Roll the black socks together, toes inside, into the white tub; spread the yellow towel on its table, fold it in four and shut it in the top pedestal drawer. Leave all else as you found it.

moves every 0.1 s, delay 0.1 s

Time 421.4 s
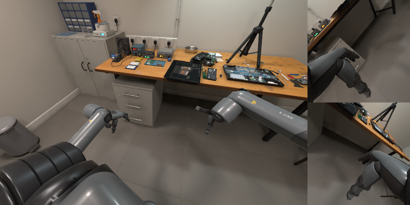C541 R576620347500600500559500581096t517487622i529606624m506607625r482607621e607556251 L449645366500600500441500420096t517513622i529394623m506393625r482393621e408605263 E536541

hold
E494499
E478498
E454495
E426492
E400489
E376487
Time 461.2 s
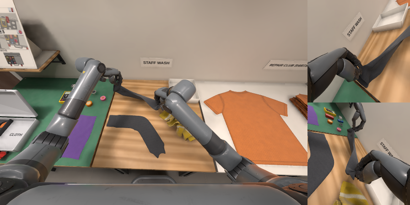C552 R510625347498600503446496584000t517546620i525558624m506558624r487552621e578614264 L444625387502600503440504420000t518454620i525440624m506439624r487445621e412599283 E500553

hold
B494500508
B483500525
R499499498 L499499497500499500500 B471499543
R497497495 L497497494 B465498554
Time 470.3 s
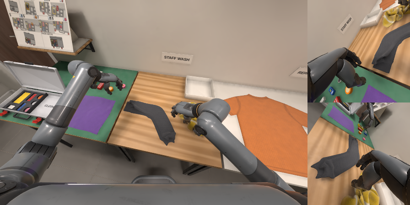C552 R534630328505599513423496563044t516516624i526577625m506577625r485577621e602605239 L443624371500600500425500434044t516483623i526423625m506423624r485423621e404599274 E500553

R495503501504483498500 L495497493
R495503501504483498500 L495496492
R496503502503483498500 L494497492
R495503502503484497500 L494497492
R495504501504484498500 L494496492500499500500
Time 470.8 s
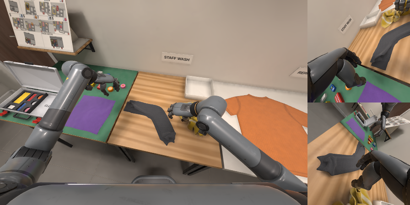C552 R532631329504598522407496535044t516516624i526577625m506577625r485577621e607600245 L440622367500600500425500434044t516483623i526423625m506423624r485423621e401599270 E500553

R495504499505483498500t500499500i500501500m500501500r500501500 L494496491
R495504497506484499500 L493496490501498500500
R495505494506484500500t500498500i500502500m500502500r500502500 L492495489501497499500
R494506490507484501500i500502500r500502500 L491495488501496499500
R495506488508485501500r500502500 L491495487501494499500
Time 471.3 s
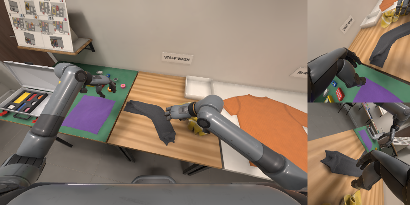C552 R528634328498595532400497505047t516515624i526578625m506579625r485578621e611596246 L436619362501600501428502431044t516483623i526423625m506423624r485423621e398600263 E500553

R495506485509486503500t500497500i500503500m500502500r500503500 L490494486501493499500
R495507483510487504500t500498500i500502500 L490493485502492498500
R495507481510487504500t500496500i500504500m500504500r500504500e505494480 L489493485502491498500
R495507479510487505500t500498500i500502500m500502500r500502500 L489493484502491499500
R495508480511487505500t501495500i500504500m500504500r500504500 L489494484502491499500
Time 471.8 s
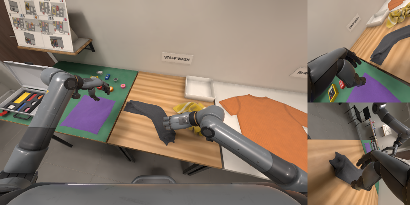C552 R525638319482587547403492478054t516512624i527582625m506582625r484582621e614592237 L430616354503600505439506421044t516483623i526423625m506423624r485423621e397602252 E500553

R495511481510488505500t501498500i500502500m500502500r500502500 L489494485502490498500
R495517485509489504500t500496500i500504500m500504500r500504500 L490494487502491498500
R496523490507491503500 L492496490501494499500
R497524495504495502500 L496498494500497500500
R498523500501498501500
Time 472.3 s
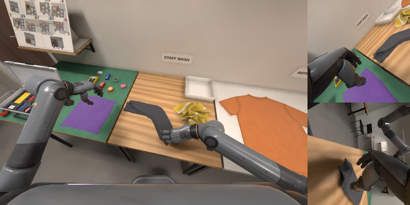C552 R522645312467577555409491459062t517508624i527586625m506586625r484586621e616589234 L425613348505599509451510413044t516483623i526423625m506423624r485423621e397604243 E500553

R499519502
R500515501t500502500i500498500m500498500r500498500
R500508500t500503500i500499500m500499500r500494500
R501507499499499500500t503513499i500493500m500496499
Rt503526497i499486499m500492499
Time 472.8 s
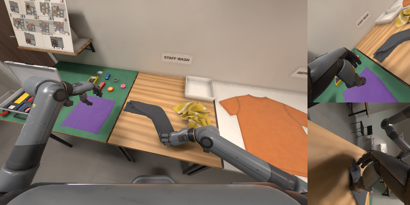C552 R521652312464575556410490457061t514508624i527586625m506586625r484583621e614592235 L425613347505599509452510413044t516483623i526423625m506423624r485423621e397604243 E500553

R502507500t505535493i498480498m500489498r500497500
R503506500499499499500i498479497m500489498r501494500 L500500501
R504506501499499499500t502512497i498480498m500490499r501491500
R505506502500499499500t500498501i499487498m500493500r501489500
R505506502500499499500t499493503i499492499r501491500
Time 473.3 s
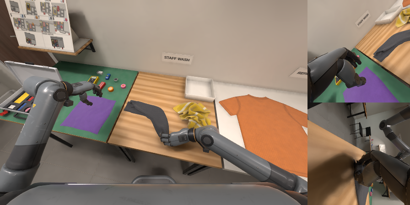C552 R520653312462575554411487456013t519542618i526573624m506571623r485574621e615592235 L425613347505599509452510413044t516483623i526423625m506423624r485423621e398604243 E500553

Rt499491504i500495500m500500501r500497500
Rt499488503i500498500m500502501r500501500 L501500501
R504506501500499499500t499486503i500500501m500503501r500504500
Rt499492502i500499501m500500501r500500499
R503506501499499499500t500497501i500501500m500500501r500497500
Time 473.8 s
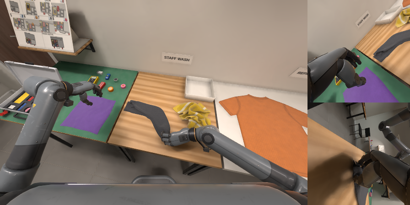C552 R521653312460574553412485454026t517529622i526573624m506571624r485571621e615592236 L425613347505599509452510413044t516483623i526423625m506423624r485423621e397604243 E500553

R503506501499498500500t501506500i500497500m500498500
R502506501499498501500t502517496i499490498m500495499r500497500
R502506500498498501500t504527490i499483496m500492497
R503506501498497501500t504527489i498480495m500491497r500498500
R504505502499497501500i498481495m500493498r500497500
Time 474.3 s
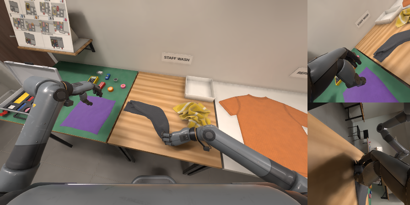C552 R521653312456574551414482452010t518542619i526571624m506566624r486567621e615592236 L425613347505599509452510413044t516483623i526423625m506423624r485423621e397604243 E500553

R504505502499497501500t502511495m500493498r500497500
R504505502499498501500t502512495i499484496m500492498r500497500
R503505501499498501500t502513494i499483495m500492498r500497500
R503505501499498501500m500491498r500497500
R503504501499497501500t502514493i499482494m500490497r500497500
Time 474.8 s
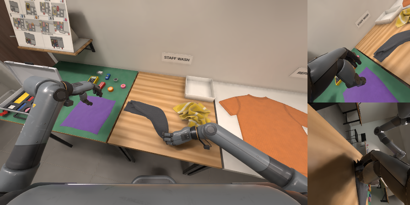C552 R521653312449572547418476448000t518548618i525566624m506565624r486562621e614593238 L425613347505599509452510413044t516483623i526423625m506423624r485423621e397604243 E500553

R503504501499497501500
Rt502515493m500490496
Rr500499500 L500500500
Ri498482494
Rt503515492i498481494
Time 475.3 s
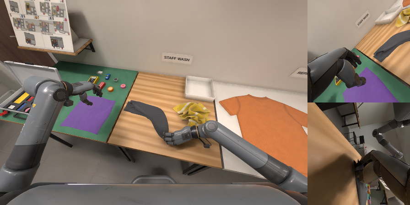C552 R521653312446571545420474446000t518549618i525566624m506564624r486560621e613594238 L425613347505599509452510413044t516483623i526423625m506423624r485423621e397604243 E500553

R502503501499500498500m500489496
R501499503495501495500r500499500
R500494505490501492500t502516492
R499489507487501491500
R497487506486501491500t502511495i499485495m500491496
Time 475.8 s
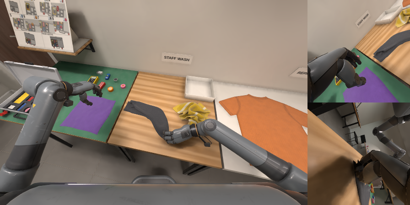C552 R521652313451578540418474449000t518548618i525565625m506564625r486559621e614593242 L425613347505600509452510413044t516483623i526423625m506423624r485423621e397604243 E500553

R497486506486502490500t501504499i499489497m500493498
R497487506486502490500t500501500i499492498m500494498
R496488507485502491500r500499500
R496489507485501491500t500504499i499492498
R496490508486501491500
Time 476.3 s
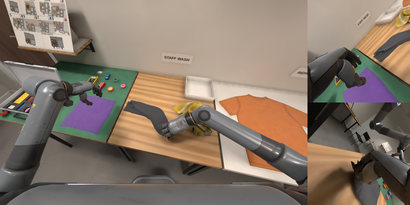C552 R520646316467593517412477458001t518545620i525564624m506562625r486558621e614590256 L425613347504600509452510413044t516483623i526423625m506423624r485423621e397604243 E500553

R496493509486501491500
R495495510486500491500t501505498m500495498
R495497511486499490500r500499500
R494497511485499490500
R494497511486500491500
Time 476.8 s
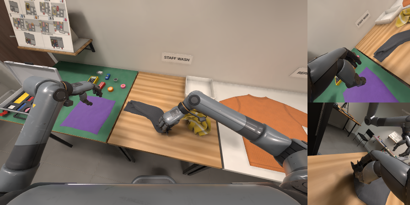C552 R518643320485598491408483464001t518545620i525563625m506561625r486558621e607590272 L425613347504600509452510413044t516483623i526423625m506423624r485423621e397604243 E500553

R495498511486500491500
R495499511486500490500
R495499511486499490500t501507497i499491497m500495498
R495500510486499491500t501511496i499490497m500494498
R495502510486499491500t501514494i499488495m500493497
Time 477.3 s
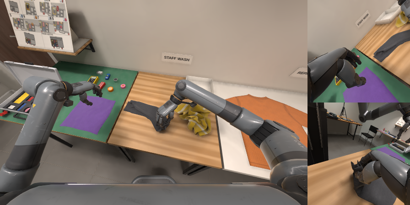C552 R516642325505592462406491467001t518545620i525563625m506561624r487557621e592588290 L425613347504600509452510413044t516483623i526423625m506423624r485423621e397604243 E500553

R495504510486498491500t502516493i499486495m500492497
R495505510486498491500t502519490i499484494m500491496
R495506510486498491500t503522489i499482494m500490496
R495505509487498491500i499482493
R496505508489498492500t502520490i499483494m500491496
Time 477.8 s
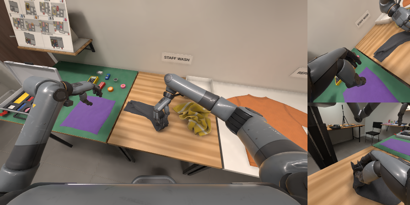C552 R514643329519578440406497466000t518546620i525563625m506561625r487557621e576587300 L425613347504600509452510413044t516483623i526423625m506423624r485423621e397604243 E500553

R498503505494499496500t502516493i499485495m500491497r500499500
Rt501513495i499487496m500492497
R501500500500500500500t501507497i499489497m500494498r500501500
Rt499496501i500494499m500498499r500503500
Rt499488502i500498499m500500499r500505500
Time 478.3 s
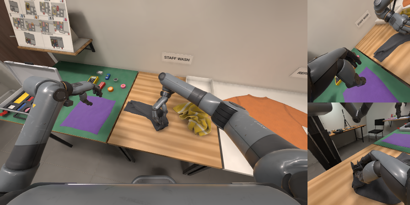C552 R513644331526569433407500464001t518545621i525563625m506561625r487557621e566585304 L425613347504600509452510413044t516483623i526423625m506423624r485423621e397604243 E500553

Rt499488503i500499500
Rt499489502m500501500
Rt499493501i500502500m500503500r500503500
Rt500496500i500503500r500503500
Rt500499500m500503500r500503500
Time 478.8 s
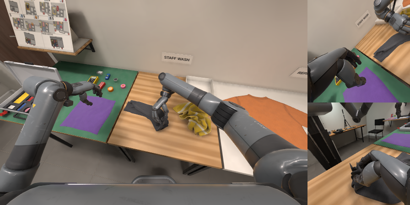C552 R514644331526570433407500464014t517531624i525562625m506561624r486561621e566585304 L425613347505600509452510413044t516483623i526423625m506423624r485423621e397604243 E500553

hold
Rt500498500i500502500m500503501r500503500
Rt500497500i500503500m500503500r500503500
hold
hold
Rt500498500i500502500m500502500r500502500
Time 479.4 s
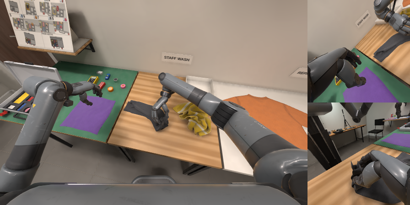C552 R514644331526570433407500464024t517527624i525567625m506567624r486567621e566585304 L425613347505600509452510413044t516483623i526423625m506423624r485423621e397604243 E500553

Rt500497500i500503500m500503500r500504500
hold
Rr500502500
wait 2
R500499501
R497496509
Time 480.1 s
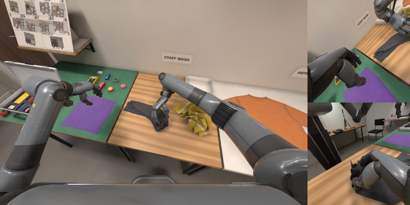C552 R514644331526570433407500464029t516524624i526570625m506570624r485570621e566585304 L425613347505600509452510413044t516483623i526423625m506423624r485423621e397604243 E500553

R493492517501500501500t500498500i500502500m500502500r500502500
R493489516506500503500
R496488510510501506500
R500488504513502508500t500497500i500502500m500503500r500502500
R503489499514502509500m500502500e538502491
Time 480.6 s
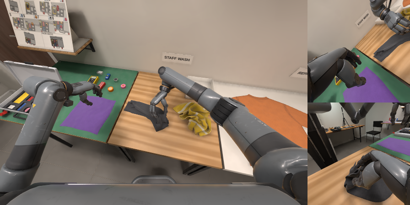C552 R511640338520578440406498465033t516522624i526572625m506572624r485572621e565582305 L425613347505600509452510413044t516483623i526423625m506423624r485423621e398604242 E500553

R503489497514502509500t500496500i500503500m500504500r500503500
R501490498514502509500t500498500i500502500m500501500r500502500
R501491498514502510500t500496500i500504500m500504500r500504500
R502491497513502510500t500498500i500502500m500501500r500502500
R502491498513502509500t500496500i500504500m500504500r500504500
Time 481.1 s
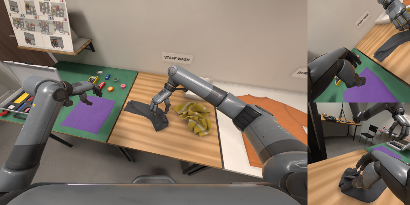C552 R511634338502594466406490467043t516517624i526576625m506576624r485577621e587584297 L425613347505600509452510413044t516483623i526423625m506423624r485423621e397604243 E500553

R501492498512501507500
R501495499507501504500
hold
hold
hold
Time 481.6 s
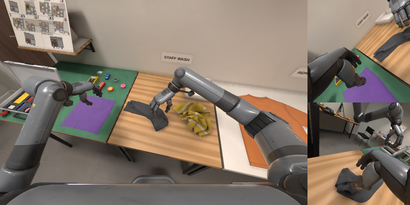C552 R511632338495597477406487467048t516515624i526579625m506579624r485579621e592585293 L425613347505600509452510413044t516483623i526423625m506423624r485423621e397604243 E500553

hold
hold
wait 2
R500500499500501500500
R500502498501507501500
R501503496503514501500
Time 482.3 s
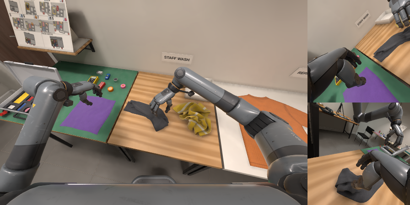C552 R511632338493597478405487471048t516515624i526579625m506579624r485579621e593586291 L425613347505600509452510413044t516483623i526423625m506423624r485423621e397604243 E500553

R502503495504518501500
R502502495503518501500
R502503495503518501500
R501504495503518501500
R500503494503517501500e517500479
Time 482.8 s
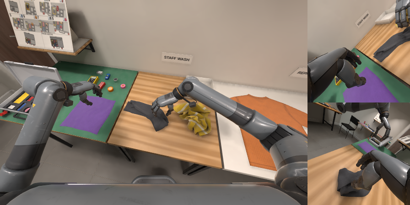C552 R512634336486598486401486501048t516515624i526579625m506579624r485579621e602587282 L425613347505600509452510413044t516483623i526423625m506423624r485423621e397604243 E500553

R501503494504517501500
R501504495504518501500
R501503495503518501500
R501503494503517501500
R500504494503517501500t501499500i500501500
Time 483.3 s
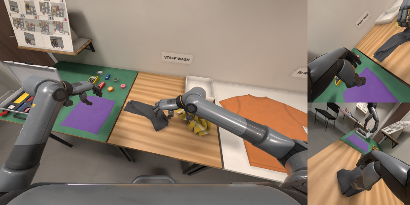C552 R512635333482598498407484533048t516515624i526579625m506579624r485579621e609589270 L425613347505600509452510413044t516483623i526423625m506423624r485423621e397604243 E500553

R500504494503518501500
R500503495504518501500 L500500500
R500503495504518501500
R500503495503518501500
R500503495503517500500
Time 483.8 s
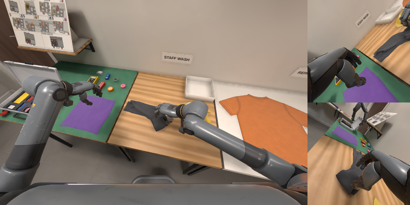C552 R512637331481598510423479561049t517514624i527580625m506579624r485579621e607598255 L425613347505600509452510413044t516483623i526423625m506423624r485423621e397604243 E500553

R501504495504517500500m500501500r500501500
R501504495504518500500
R500504495504518501500
R499505495504518501500
R499507495503517500500
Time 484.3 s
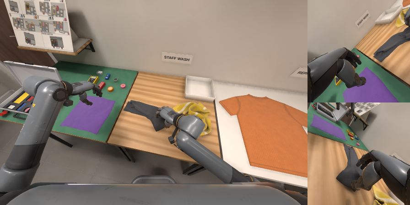C552 R512639328484596521448474581049t517514624i527580625m506580624r484580621e595610236 L425613347505600509452510413044t516483623i526423625m506423624r485423621e397604243 E500553

R499514498503514500500
R499521501502510500500
R499525502501505500500
R499524503t500503500i500497500m500497500r500497500
R499515504t500504500i500498500m500499500r501494500
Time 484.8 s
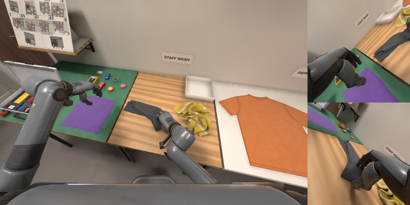C552 R512648328489596527465471589049t517514624i527580625m506580625r484580621e581615224 L425613347505600509452510413044t516483623i526423625m506423624r485423621e397604243 E500553

R499505503t500511498i500494499m500497499
R499505503t501523496i499488498m500494499r500495500
R499505504t503534490i498481496m500490498r500497500
R499502504t503528491i499483496m500489498r500496500
R500500502t502519493i499486496m500490498r501493500
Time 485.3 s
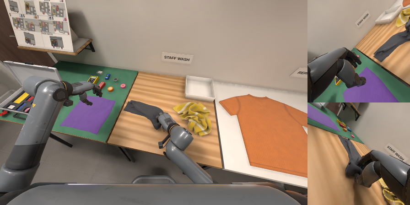C552 R511651330489596527465471589010t518541618i525565623m506571623r485573621e579616224 L425613347505600509452510413044t516483623i526423625m506423624r485423621e397604242 E500553

R500501501t501509497i499489497m500492499r501492500
R500502502t501509497i499489497m500493499r501493500
R499502503t501511496i499487497m500493499r500495500
R499502503t501512495i499487496m500493498r500496500
R499502503t502514494i499485496m500492499r500496500
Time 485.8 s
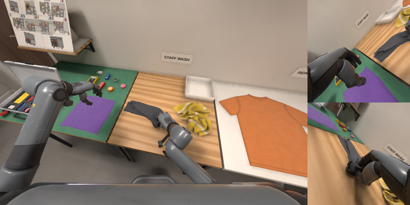C552 R511651331489595528465470589001t518545618i525562623m506563623r486563621e579617226 L425613347505600509452510413044t516483623i526423625m506423624r485423621e397604243 E500553

Ri499485495m500493498r500496500
R500503502m500493498
Rt501513495i499487495m500494498r500497500
Rt501509497i499489497m500495499
Rt500507498i499490497r500497499
Rt500505499i499491498m500496499
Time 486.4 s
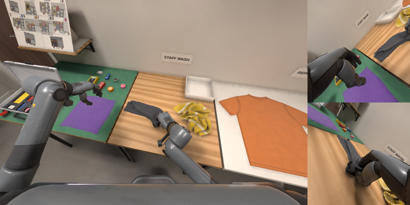C552 R510651332489595528465470589001t518542620i525560624m506560623r486558621e578617227 L425613347505599509452510413044t516483623i526423625m506423624r485423621e397604243 E500553

Rt500503499i499493498
Rt501508497i499491497m500496499r500498500
R500504501t502516493i499487495m500493498
R500504502t503520490i499484493m500492497
R499504503t503521490
R499502504497500499500t503521490i499483493m500492497
R499496505492498496500t503521490
R499489506488497494500t503522490r500498500
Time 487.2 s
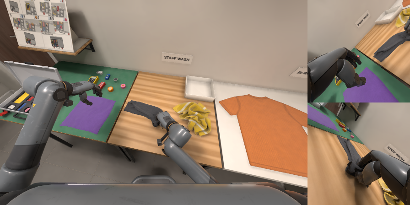C552 R510651333489596527465471589000t518543620i525559624m506560624r487557621e578617229 L425613347505599509452510413044t516483623i526423625m506423624r485423621e397604243 E500553

R498484506485496493500i499482493m500491496
R497481505484495493500t503522489
R497483505484494492500m500490496r500499500
R496487506485494492500i498481493r500499500
R495493508485494492500
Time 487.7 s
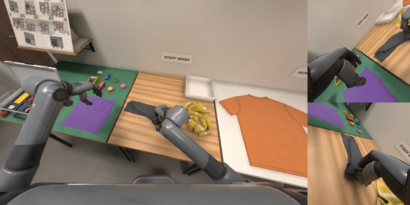C552 R509644335501600500455500590000t518544620i525560624m506560624r487555621e578617249 L425613347505600509452510413044t516483623i526423625m506423624r485423621e397604243 E500553

R493498509485494491500t503523488i498481492m500490496
R493501509485494491500m500490496r500499500
R493503510486494491500i498481492
R492504511486494491500t503524488m500490496
R491505512486494491500r500499500e481484536
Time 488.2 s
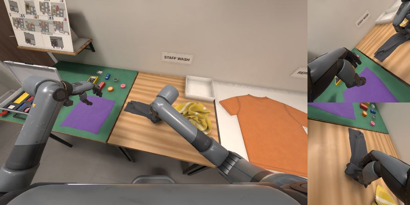C552 R506643339521593471448535578000t517543621i525559625m506559624r487554621e567612274 L425613347504600509452510413044t516483623i526423625m506423624r485423621e397604243 E500553

R490507513486494490500e483478539
R489508515487495490500e483474539
R490508515488496491500e482473536
R492506512491497493500t503523489e484477528
Rt502513494i499487495m500493497r500502500e494486515
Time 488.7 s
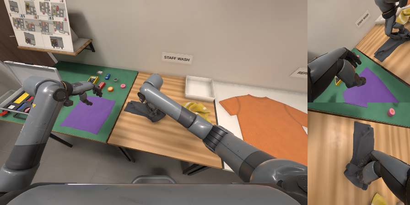C552 R502647345539579453450561561000t517543621i525559625m506559625r487553621e559601291 L425613347504600509452510413044t516483623i526423625m506423624r485423621e397604243 E500553

Rt500497501i500498499m500500499r499507500
R501499499t499489502i500503500m500502500r499508499e506496503
R501499499t499487503i500504500m500503500r499508500e506496504
R501499500t500485502i501508500m500506500r499507500e503498503
R500499500t500493501i500504500m500504500r500504500
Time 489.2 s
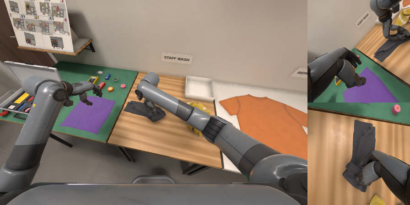C552 R501647347541577451451564559009t517535623i525560624m506561624r486560621e559597296 L425613347505600509452510413044t516483623i526423625m506423624r485423621e397604243 E500553

R500498500t500495500i501506500m500506500r499506500
R498497503t500499499i500502500m500503500r500503500
R491494511t500498500i500503500m500503500r500504500e492488511
R487490515503500502500t500497500i500503500m500503500r500503500e495484514
R490486511508500507500t500496500i500504500m500504500r500504500e509494504
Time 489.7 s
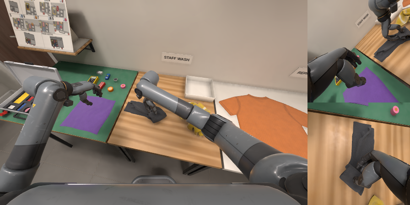C552 R499645349541577451451564559025t517526623i525567624m506567624r486567621e558594298 L425613347504600509452510413044t516483623i526423625m506423624r485423621e397604243 E500553

R496484504512500511500t500496500i500504500m500504500r500504500e523506493
R503485498514500512500t500495500i500505500m500505500r500505500
R505486495514500512500
R504486496514500512500t500494500i500505500m500505500r500505500
R503487496513500511500t500497500i500503500m500503500r500503500
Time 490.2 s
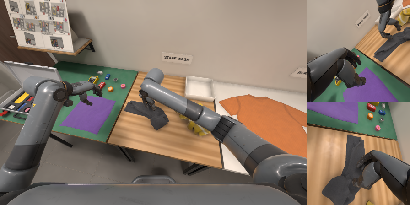C552 R497638351526592470441540570037t517520624i526574624m506574624r485574621e569596294 L425613347505600509452510413044t516483623i526423625m506423624r485423621e397604243 E500553

R503489496512500511500t500494500i500505500m500505500r500505500
R503491497510500509500
R502495498505500505500
R501499499
R500500500500500500500
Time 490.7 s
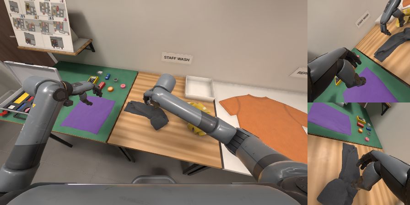C552 R498633350509599489436515576049t516514624i526579624m506580624r484580621e579601285 L425613347505600509452510413044t516483623i526423625m506423624r485423621e397604243 E500553

hold
R500500500
R502501496502501501500
R508504487506503504500
R514507479509505506500i500501500m500501500r500501500
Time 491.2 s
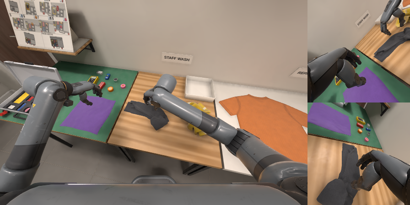C552 R498633350509599490437513576050t516513624i527579624m506580624r484580621e580602284 L425613347505600509452510413044t516483623i526423625m506423624r485423621e397604243 E500553

R517508474511506508500
R517508472512507508500
R517509473513507508500
R516510474512507508500
R515513475511506508500
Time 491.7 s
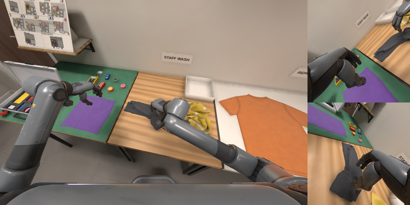C552 R506637337495599511446488583051t516513624i527580624m506581624r484581621e592609259 L425613347505600509452510413044t516483623i526423625m506423624r485423621e397604243 E500553

R513517480510505507500t500499500
R508522488507503504500
R502524497
R499525502
R499521503500500501500t500502500r500497500
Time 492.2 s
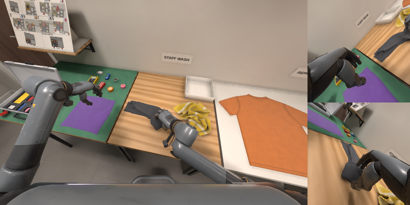C552 R511646329486596526454471584052t516512624i527580624m506581624r484581621e594610236 L425613347505599509452510413044t516483623i526423625m506423624r485423621e397604243 E500553

R499511503t501509499i500496500m500498500r501494500
R500508502t502518498i499491499m500495499
R499508504t503528495i499485498m500492499
R498506506t503526494i499485497m500490498r500496500
Rt502525492i499484496m500489498r501494500
